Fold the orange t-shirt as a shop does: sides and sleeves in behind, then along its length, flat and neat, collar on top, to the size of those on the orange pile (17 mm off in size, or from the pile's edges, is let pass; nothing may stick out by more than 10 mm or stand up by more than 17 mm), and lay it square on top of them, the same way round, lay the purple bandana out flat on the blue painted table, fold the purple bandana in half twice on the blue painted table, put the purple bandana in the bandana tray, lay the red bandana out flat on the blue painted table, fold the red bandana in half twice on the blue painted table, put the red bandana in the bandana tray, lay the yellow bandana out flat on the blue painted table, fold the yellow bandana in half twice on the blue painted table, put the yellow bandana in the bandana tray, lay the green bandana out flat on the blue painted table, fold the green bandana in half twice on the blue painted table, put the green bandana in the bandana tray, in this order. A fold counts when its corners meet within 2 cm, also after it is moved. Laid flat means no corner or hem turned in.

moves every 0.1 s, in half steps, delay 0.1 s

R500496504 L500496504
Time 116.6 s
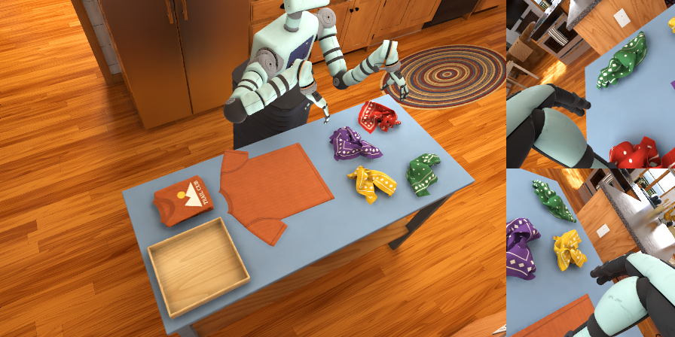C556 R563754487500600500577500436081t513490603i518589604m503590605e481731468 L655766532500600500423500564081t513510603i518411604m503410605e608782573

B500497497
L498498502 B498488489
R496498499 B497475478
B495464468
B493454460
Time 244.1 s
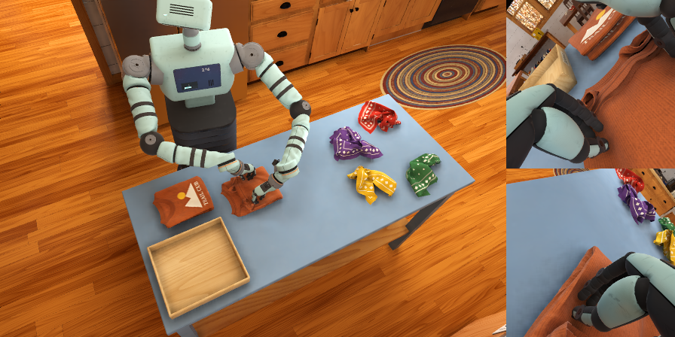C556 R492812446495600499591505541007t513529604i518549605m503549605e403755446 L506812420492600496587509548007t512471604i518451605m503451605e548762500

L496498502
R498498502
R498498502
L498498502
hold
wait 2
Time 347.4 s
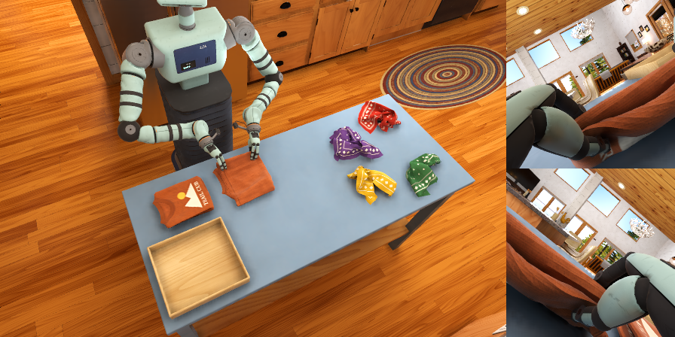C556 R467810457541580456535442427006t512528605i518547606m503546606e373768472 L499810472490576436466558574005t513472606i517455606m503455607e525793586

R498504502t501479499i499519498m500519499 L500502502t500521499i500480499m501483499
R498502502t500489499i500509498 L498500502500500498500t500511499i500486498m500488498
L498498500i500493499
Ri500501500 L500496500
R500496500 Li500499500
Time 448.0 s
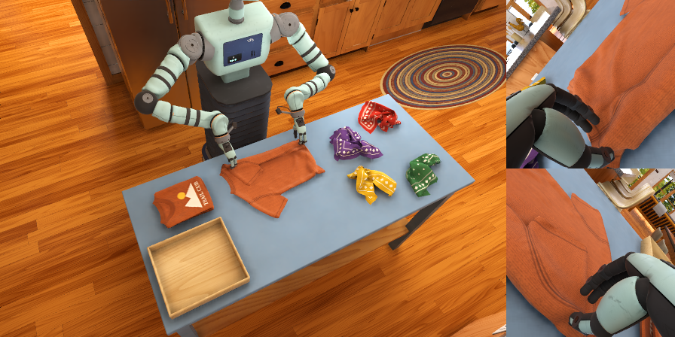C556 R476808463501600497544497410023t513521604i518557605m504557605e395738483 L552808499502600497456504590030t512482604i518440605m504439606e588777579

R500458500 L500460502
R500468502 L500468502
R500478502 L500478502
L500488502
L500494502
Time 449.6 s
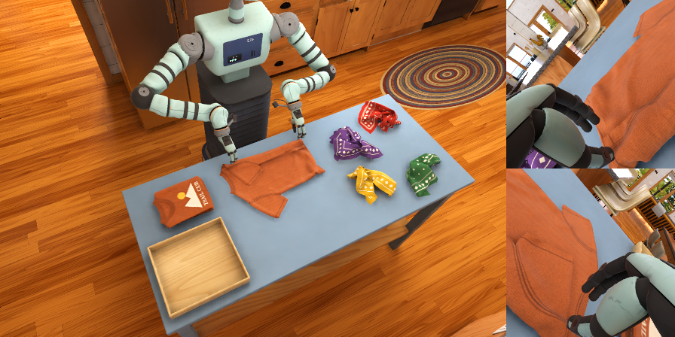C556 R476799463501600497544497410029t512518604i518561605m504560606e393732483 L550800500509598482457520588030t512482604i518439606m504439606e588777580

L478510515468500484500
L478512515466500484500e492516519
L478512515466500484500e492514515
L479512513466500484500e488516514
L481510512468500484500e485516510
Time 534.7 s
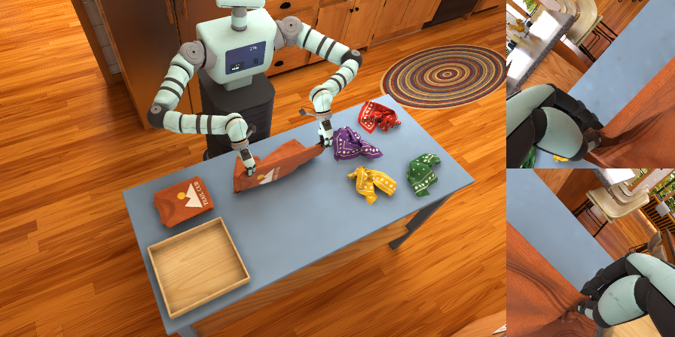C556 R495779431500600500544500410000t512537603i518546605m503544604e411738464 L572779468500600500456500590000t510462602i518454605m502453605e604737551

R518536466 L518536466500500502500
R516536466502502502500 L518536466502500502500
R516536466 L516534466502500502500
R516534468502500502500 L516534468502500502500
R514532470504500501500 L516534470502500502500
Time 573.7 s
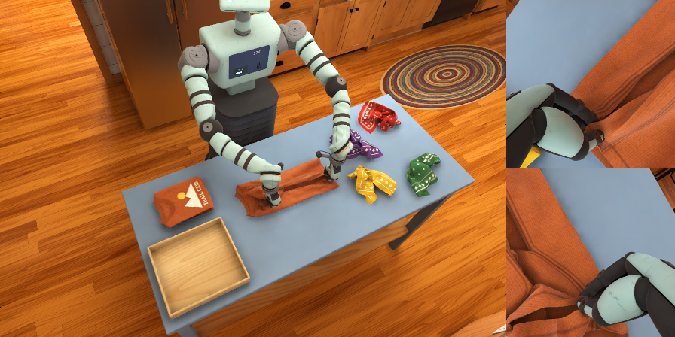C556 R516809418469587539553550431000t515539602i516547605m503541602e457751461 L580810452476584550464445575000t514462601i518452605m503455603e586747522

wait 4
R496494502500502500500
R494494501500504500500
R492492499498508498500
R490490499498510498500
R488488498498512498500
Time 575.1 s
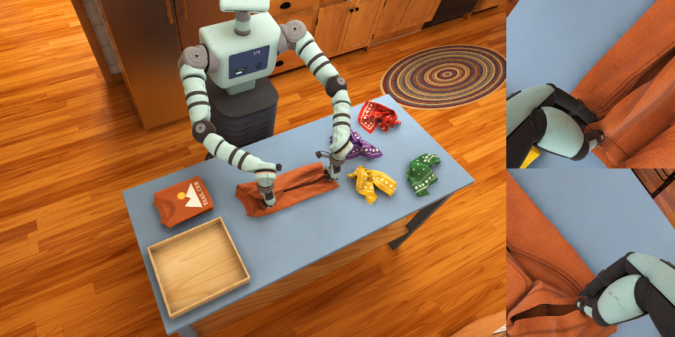C556 R512806416479589541540546421000t515539602i516547605m503541602e451751459 L580810452476584550464445575000t514462601i518452605m503455603e586748522

R489496495498516498500
R491498495498516498500
R489500493498518498500
R489502491498518500500
R489502491498518500500
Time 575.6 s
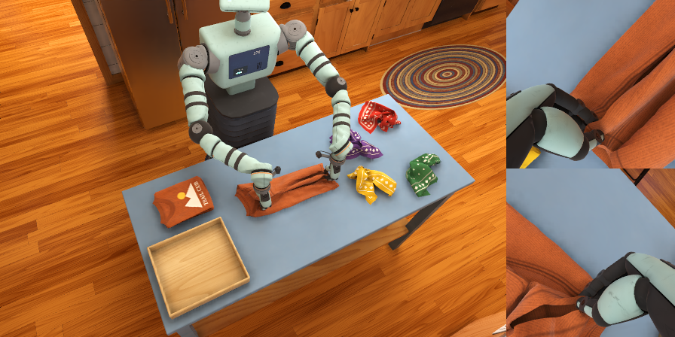C556 R510806414487590542527544415000t515539602i516548605m503541602e448751458 L579810452476584550464445575000t514462601i518452605m503455603e586748522

R491502491498518498500
R493502491496516499500
R493502493496514500500
R494502497498510500500
R496500499500506500500
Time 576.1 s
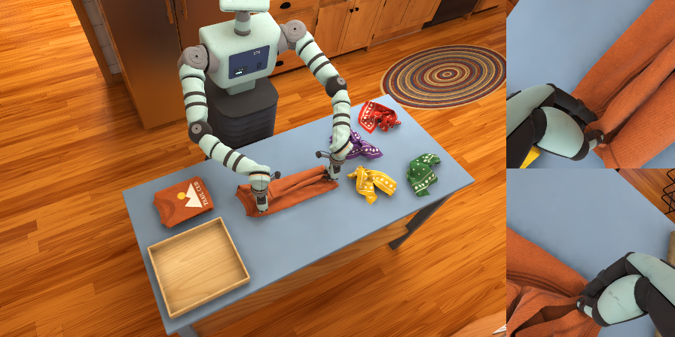C556 R508808411493591542514542410000t515539602i516548605m503541602e447751458 L579810452476584550464445575000t514462601i518451605m503455603e586748522

R498496500500504500500
hold
R498496502
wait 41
R501496506500498500500 L499496504
R503494512498494500500 L499494504498500498500
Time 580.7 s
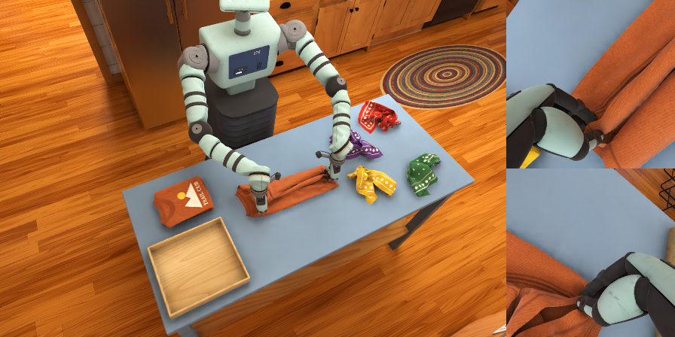C556 R508808410494591542512542410000t515540602i516548605m503541602e447751458 L579810452476584550464445575000t514462601i518451605m503455603e586748522

R508492517498490498500 L497492506
R513490521498486498500 L497490508496500499500
R515488524498482500500 L497490508496500499500
R515488526496480500500 L495490509496500499500
R514488529496478499500t501519490 L495488509494498499500
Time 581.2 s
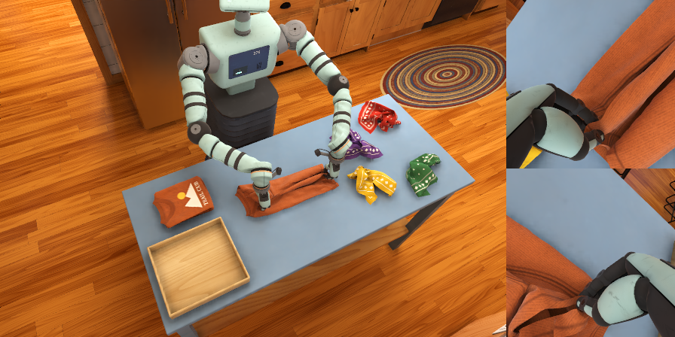C556 R511807414490591539522541411000t515540602i516548605m503541602e446752458 L579809453478585547463448577000t514462601i518451605m503455603e588747524

R512486529498478498500 L495486509494500497500
R505486528498480498500 L495486509494500497500
R501486526496484499500 L493488511494500497500
R497486525494488497500 L494486513494500497500
R493484523493492495500 L494484515494500497500
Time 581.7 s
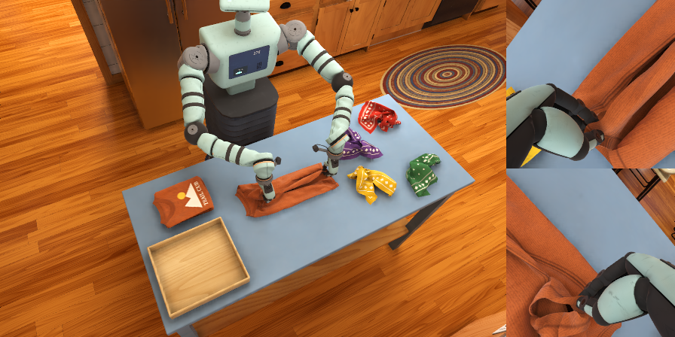C556 R513804421484593533539537416000t515540602i516548605m503541602e443753458 L578807455480588542462453580000t514462601i518451605m503455603e593747528

R487482526491494495500 L492484517492500497500
R488480530491494493500 L489482522491500495500
R488478532491496493500 L487480526489500495500
R486476534491496495500 L487480528487500496500
R484478534492494497500 L487478528487500496500
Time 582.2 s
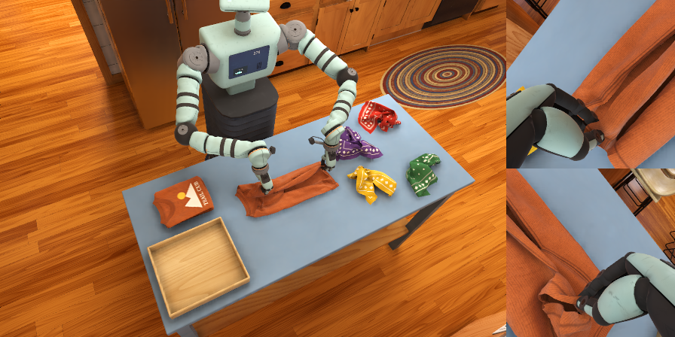C556 R511800428488596524546527416000t515540602i516548605m503541602e433753458 L575803459484593534460462584000t514462601i518451605m503455603e599745534

R484480536493494495500 L486480530489500493500
R484478536493496495500 L486482530487500494500
R482480534491496495500 L484482530487500496500
R482484534491494495500 L484482532487500496500
R484484536494494497500 L486486532487500494500
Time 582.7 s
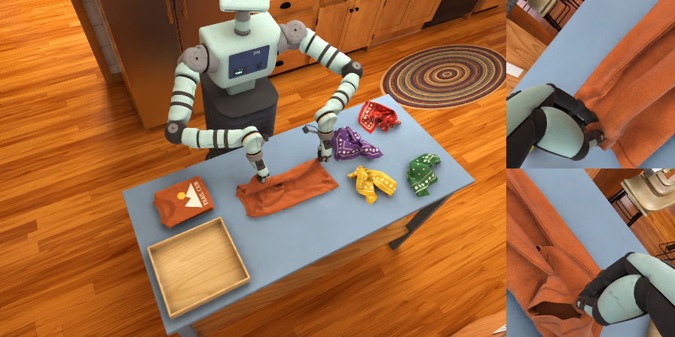C556 R507795437491598515551517416000t515540602i516548605m503541602e424753459 L572798467489597522458475588000t514462601i518451605m503455603e605743542

R486488534494496497500 L488490530489500493500
R484494532493496495500 L487494528489500495500
R484498532493496495500 L485498528489500495500
R484500534491498495500 L484500530489500495500
R482502536491498493500 L484504532489500493500
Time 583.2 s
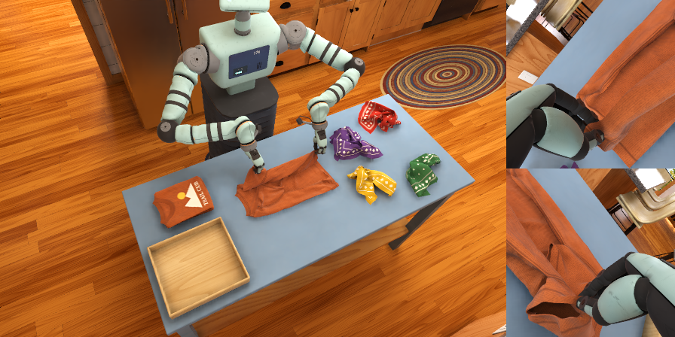C556 R503793446495600508556509417000t515540602i516548605m503541602e417753460 L568797474495599510457488590000t514462601i518451605m503455603e609743549

R481506539491498493500 L484508534489500493500
R481510539491498493500 L484508534489500495500
R482510536491498495500t501520489 L484510534489500495500e504512518
R484512534491498495500 L486512532487500494500e502514516
R484512532491498495500 L486512530489498493500
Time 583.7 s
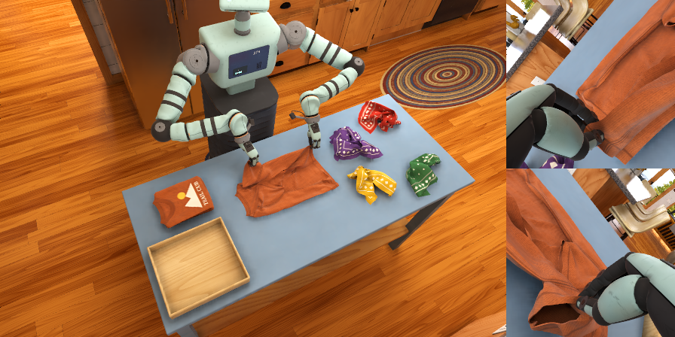C556 R498795455502600498557498418000t515539602i516548605m503541602e410758464 L564799483500600499457501590000t514462601i518451605m503455603e610747554

R486510530493498495500 L487510526491500495500
R487508524494500497500 L491508521494500497500
R490506517496500497500 L494506517496500499500
R496502513 L495504511498500498500
R499500506 L497500504498500498500
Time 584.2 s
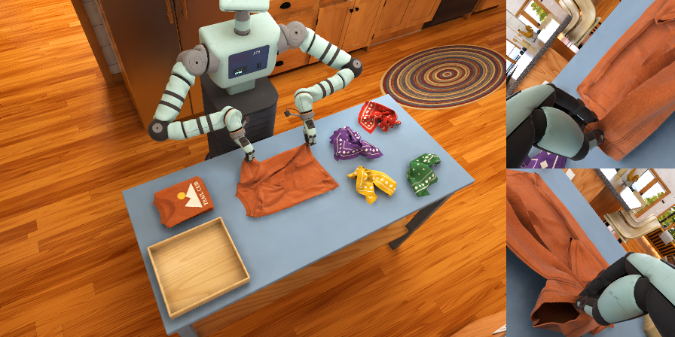C556 R495799462506599492558490419000t515540602i516548605m503541602e405762469 L562802489504600491457510590000t514462601i518451605m503455603e610751558

hold
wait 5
R498498502
hold
R499498504 L499498504
R497500506500500502500 L499500506
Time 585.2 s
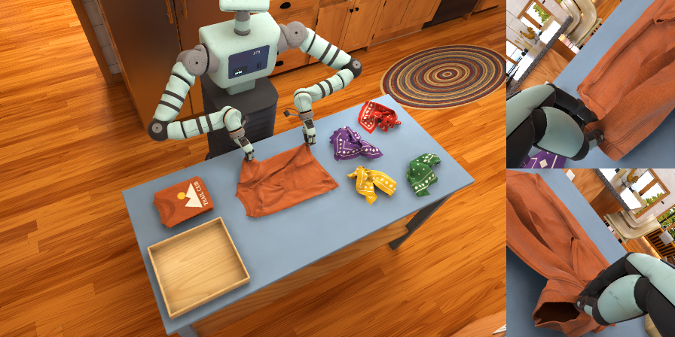C556 R494799462506599492558490419000t515540602i516548605m503541602e405762469 L561803489505599490457511590000t514462601i518451605m503455603e610752558

R495502509502500504500 L497502508502500502500
R496504513504500503500 L497504508504500503500
R494508515506500503500 L495506511506500503500
R492510517507500505500 L496508513506500503500
R490512519509500507500 L494510515506500503500
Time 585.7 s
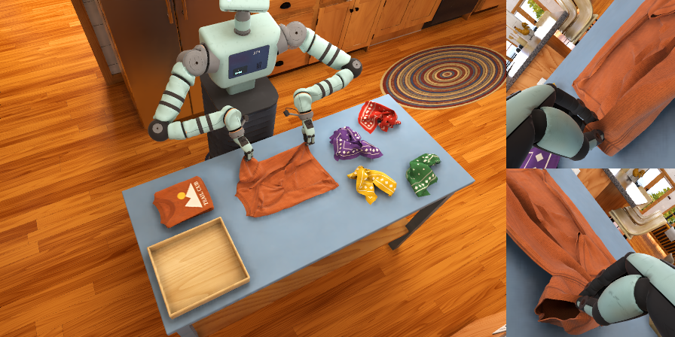C556 R493801465503600496558495419000t515540602i516548605m503541602e405763469 L561805491502600494457506590000t514462601i518451605m503455603e610752559

R490512519509500507500 L494510515506500503500
R490512519509500507500 L494510515508500503500
R491512521509500507500e504498498 L494510515508500503500
R493512521509500507500 L496510515506500503500
R492510519509500507500 L496508513506500503500
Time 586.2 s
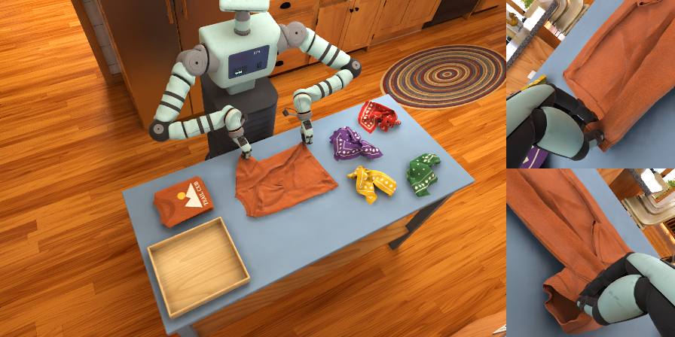C556 R490805471496600504558506419000t515540602i516548605m503541602e405764470 L559808495499600501457499590000t514462601i518451605m503455603e610753559

R492508515507500505500 L496508513506500503500
R494506513506500503500 L495506511504500501500
R495504511504500503500 L497504508504500501500
R497502508 L497500506
R499500504
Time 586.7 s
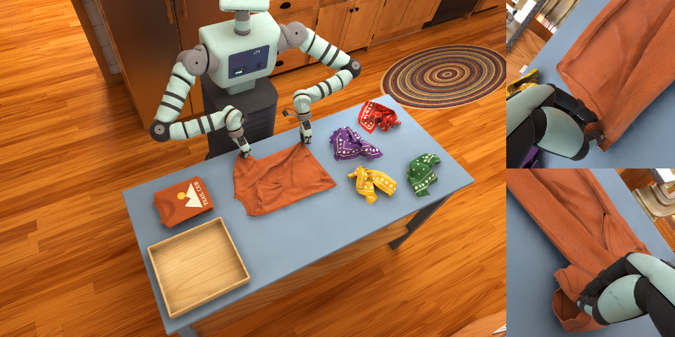C556 R489808474492599510558513419000t515540602i516548606m503541602e406764470 L558811498497600506457493590000t514462601i518451605m503455603e610754560

R498498502502500500500 L498498502
hold
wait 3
L500498500
hold
hold
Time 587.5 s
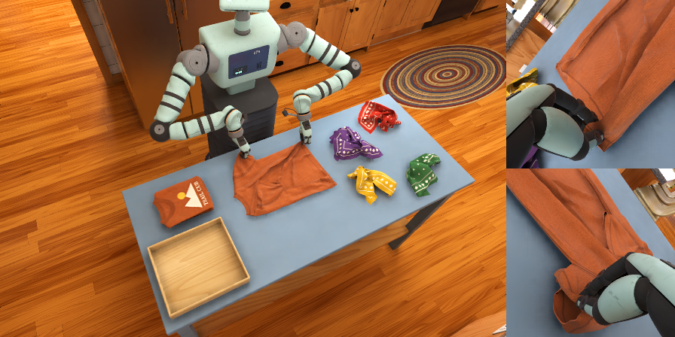C556 R489808475492599511558514420000t515540602i516549606m503541602e406764470 L558811498497600506457493590000t514462601i518451605m503455603e610754560

hold
Rm501496498
hold
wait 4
R498500502 L498500500
R499506504 L496502500498500500500
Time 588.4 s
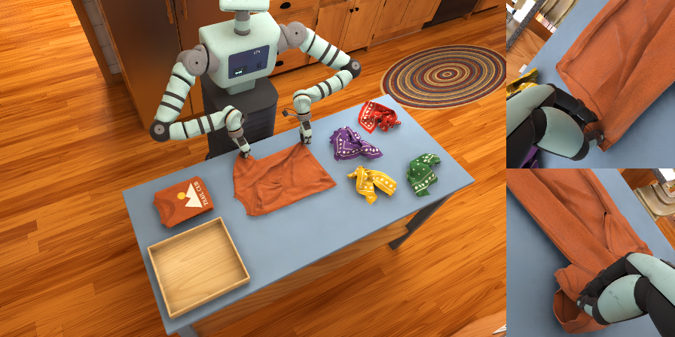C556 R489808475492599511558514420000t516540602i516549606m504541603e406764470 L558811498497600506457493590000t514462601i518451605m503455603e610754560

R499510504 L494504501
R497514504 L494506499498500498500
R497516504 L494508497496500499500
R497514506 L492508497496500499500
R495510505 L494506499
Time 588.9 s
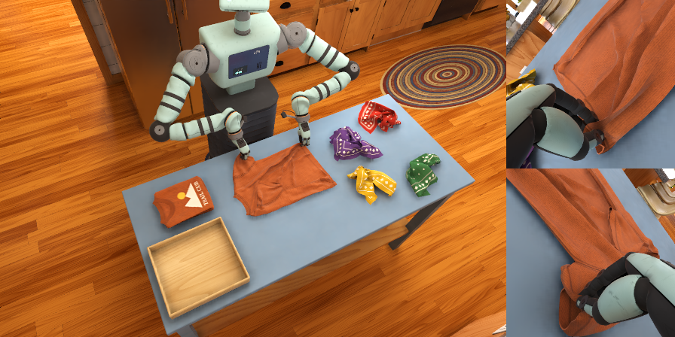C556 R488812475492599511558514420000t516540602i516549606m504541603e405766471 L557813497498600504457496590000t514462601i518451605m503455603e608756559

R495506505t501519490 L496504500
R497502506500500502500t499510495i500486494m499500500 L496500502t501489495i499511495m500500499
R497500506t498494500i501499498m500509501 Lt500505501i499500499m500493501
R497498504t497482502i501508499m499512502 L499498504t499516503i500492500m500488502
R495496505502500502500t497480503i502509500m500514503 L497498506t499519503i500491500m500488502
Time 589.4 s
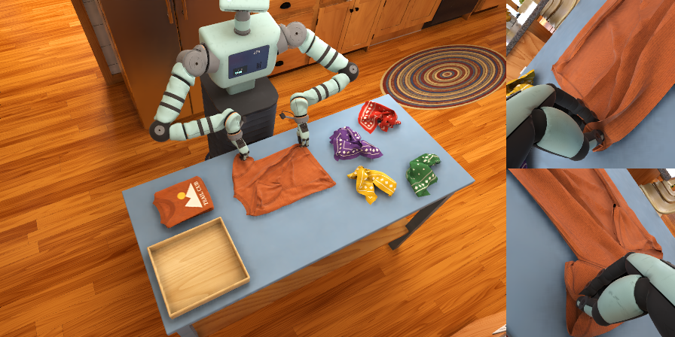C556 R487814476491599511558514420000t516540602i516549606m504542602e405768472 L556815497498600503457496590000t514462601i518451605m503454603e608758559

R495496507t497482502i501509500m499513502 L497496506t499516502i500491501
R497496506t499492501i501504501m500507501 L497496506t500507501i500496501m500497501
R497498506502500502500t500498500i500501500m500503500 L497496506
L497496506
R499496504 Lt500499500
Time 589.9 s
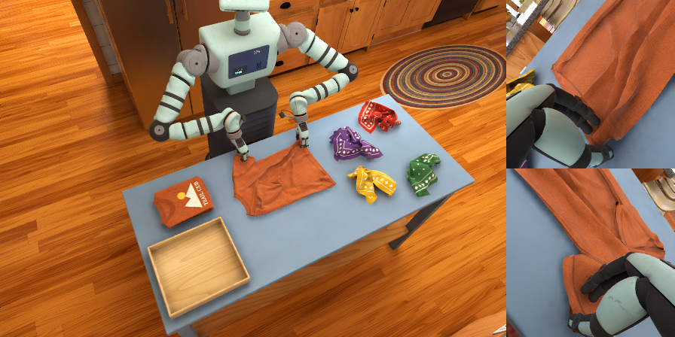C556 R486814478490599513558517420026t513520604i518558605m504558605e404767472 L555814498498600503457496590025t513480605i518442605m503442605e608758559

Ri500501500 L499496504t500501500m500499500
R498492502m500501500 L498492502t500501500i500499500
R498486500t500499500 L500488502t500501500
R500480500 L500480502e505486493
R502476500 L498474502e505482491
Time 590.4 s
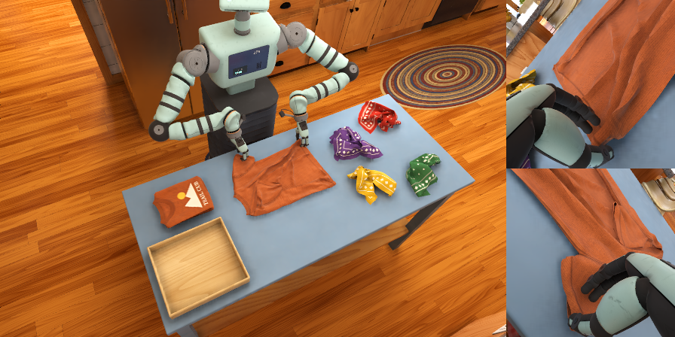C556 R486812478490599513557517420026t513520604i518559605m504559605e404767472 L555813499498600503457496590026t513480605i518441606m503441605e608758560

R502470500 L500468500
R502466498 L500464500
R500466498 L500466502
R500466498 L500466500
R500470500 L500466500
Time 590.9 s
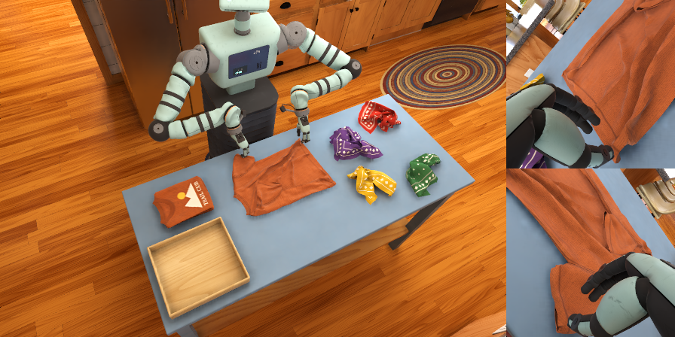C556 R486805477490599513558517420026t513520604i518559605m504559605e406763469 L555805498498600503457496590026t513480605i518441606m503441605e609753558

R502472500 L500472502
R502478500 L500478502
R500486500 L498484500
hold
hold
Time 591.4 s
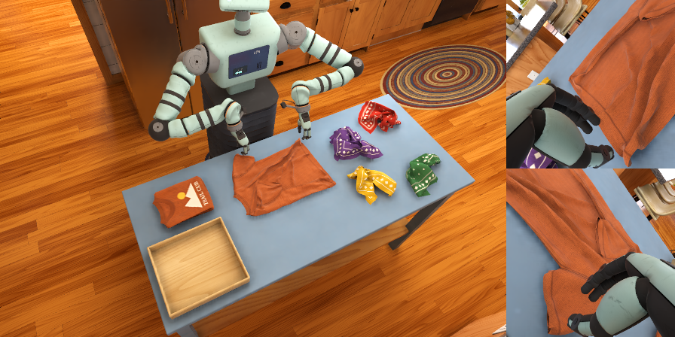C556 R487799476490599513557517420026t513520604i518559605m504559605e407759466 L555799498498600503457496590026t513480605i518441606m503441605e610749557

hold
R500496502
B499500500
B491500500
B479500500
R495494509500500500500 B472500500
L494492515498500498500 B476500500
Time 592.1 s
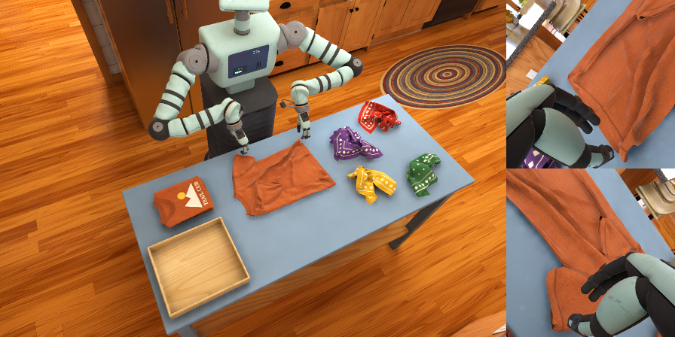C556 R486800479489598514557518420026t513520604i518559605m504559605e405759470 L554800500498600504457495590026t513480605i518441606m503441605e608749560

B488500500
hold
L510506481
R506504487
hold
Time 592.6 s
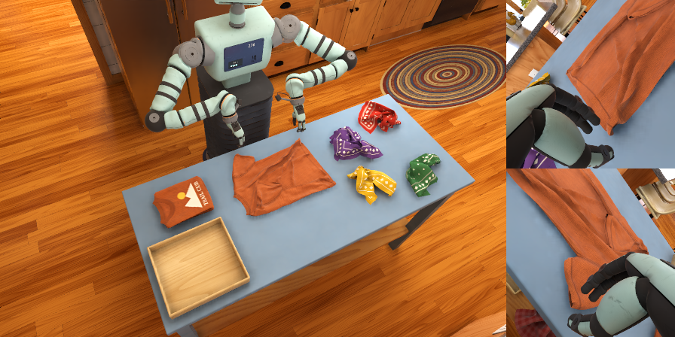C556 R482799486490598514557517420027t513520604i518559605m504559605e402758476 L551799508498600503457497590027t513480605i518441606m503441605e606749566

hold
hold
hold
hold
hold
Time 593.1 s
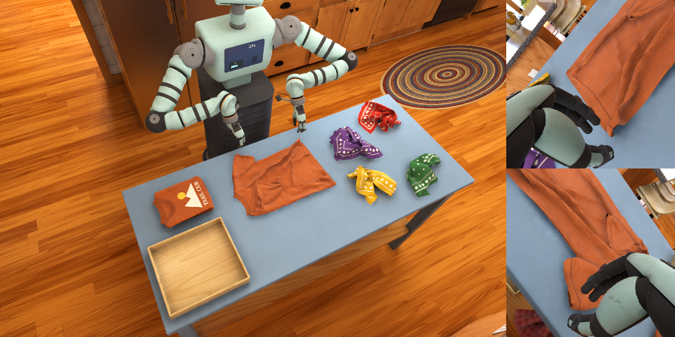C556 R482799487490599514557517420027t513520604i518559605m504559605e402758476 L551799508499600503457497590027t513480605i518441606m503441605e606749566

R500500500 L500500498t500502500i500498500m500498500
R498500502498500498500 L498500500498500498500
R498502500493498495500 L498502498496500499500
R498506498491498495500 L497506494496500499500
R497510494491498493500 L499510490496500497500
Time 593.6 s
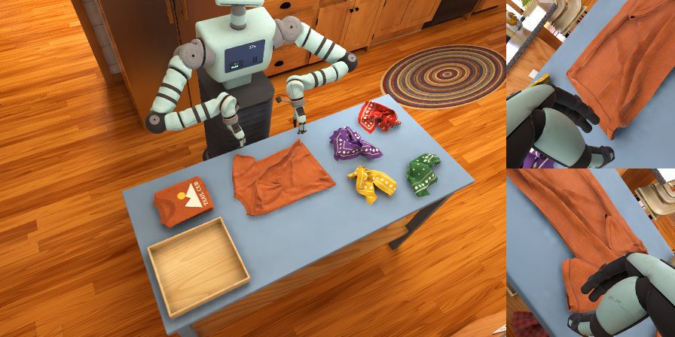C556 R482800485491599512558515420027t513520604i518559605m504559605e401759477 L551800507499600502457498590030t513482605i518439606m503440605e605750566

R499512492491498491500 L498512486494500497500
R499514492489498491500 L498514484492500497500
R497514492489498491500 L498514484492500497500
R497514492489498491500 L498514486493500495500
R497514492487498492500 L498514486493500495500
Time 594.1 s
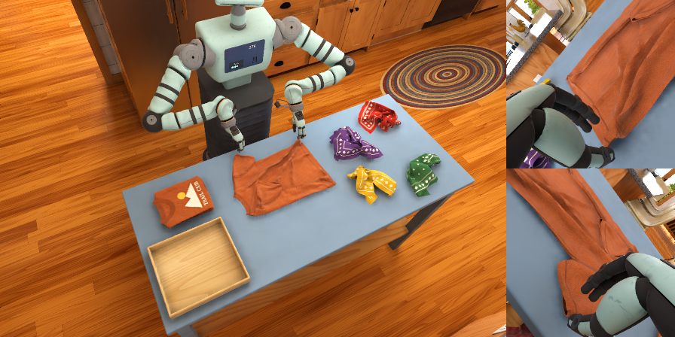C556 R482804483498600502560503420027t513520604i518559605m504559605e396763481 L551804502502600496457505590030t513482605i518439606m503439605e603754565

R497514492489498491500 L500514486492500497500
R499512492491498491500 L498512486492500497500
R499510494491498493500 L499510488494500497500
R498508496491498493500 L499508490496500499500
R498506498493498495500 L499506494496500499500
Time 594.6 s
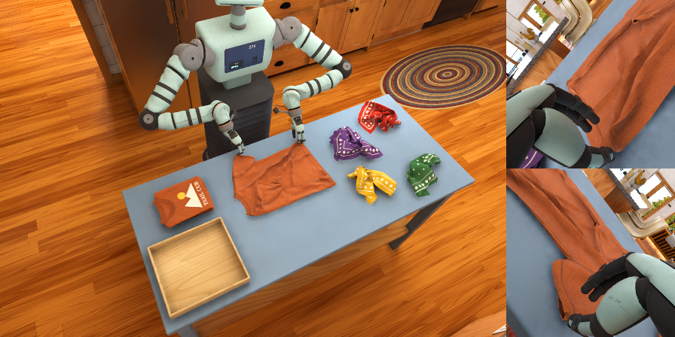C556 R482808480506600493562491422027t513520604i518559605m504559605e392765485 L551808498506599490457512589030t513482605i518439606m503439605e601759564

R500502498 L500502498
R500500500498500498500
hold
hold
hold
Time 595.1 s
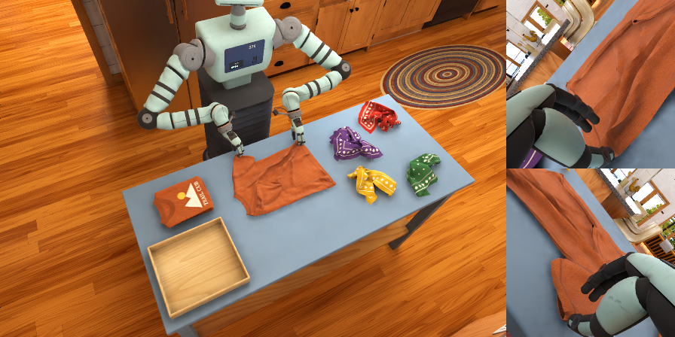C556 R482809479509599489562486423027t513520604i518559605m504559605e390766487 L551809497506599488457514589030t513482605i518439606m503439605e600760563

hold
hold
R500498504
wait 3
R500500500 L500500502
R500502502 L500504502
R498506502 L498508502
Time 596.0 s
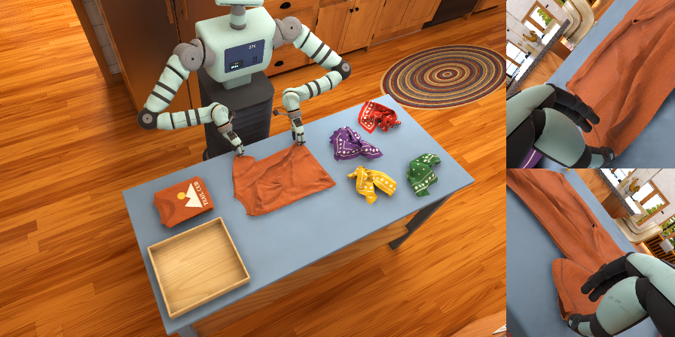C556 R482810479509599489562486423027t513520604i518559605m504559605e390766487 L551810497506599488457514589030t513482605i518439606m503439605e600760564

R498510502 L499510504
R498512502 L499512504
R498512502 L499512504
R498512502 L499512504
R498510502 L499512504
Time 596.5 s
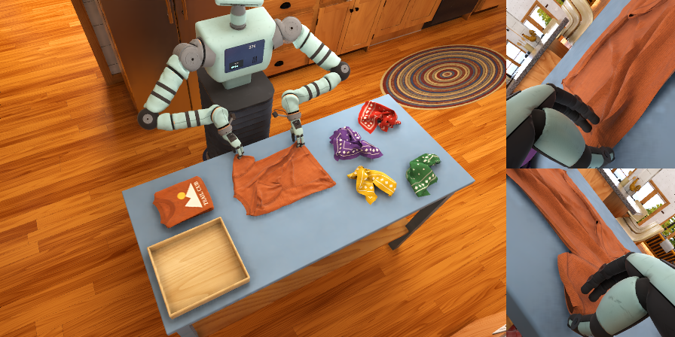C556 R482814479509599489562486423027t513520604i518559605m504559605e390767488 L550813497506599488457514589030t513482605i518439606m503439605e600761564

R500506502 L498508502
R500504502 L498504502
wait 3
R500498502 L500498502
R500500502 L500500500
hold
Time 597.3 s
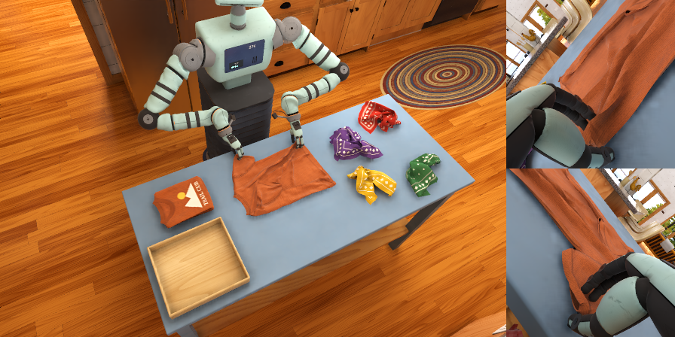C556 R482816479509599489562486423027t513520604i518559605m504559605e390768489 L550816497506599488457514589030t513482605i518439606m503439605e599763565

R500502502 L500502502
hold
R500502500
R500502500
Rt500499501
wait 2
Rt500501500i500499500 L502502500t500498500i500502500m500501500
